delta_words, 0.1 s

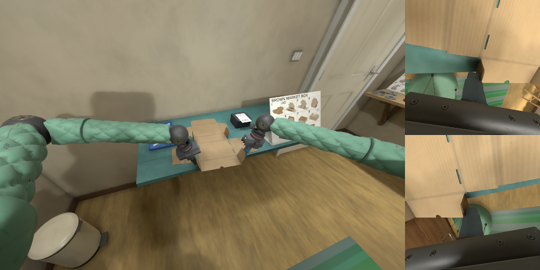R 240 566 528, -31 95 -7, 93 32 21, 0. L -38 567 468, 31 95 7, 93 -32 20, 0. Base. Head 4 39. Camera 614, 0 63 77, 100 0 0

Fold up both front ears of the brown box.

R left 26 down 1 near 6 tipaway 1 tipright 6 open 1 L right 27 down 1 away 5 tipnear 2 tipleft 6 open 1 B500500500
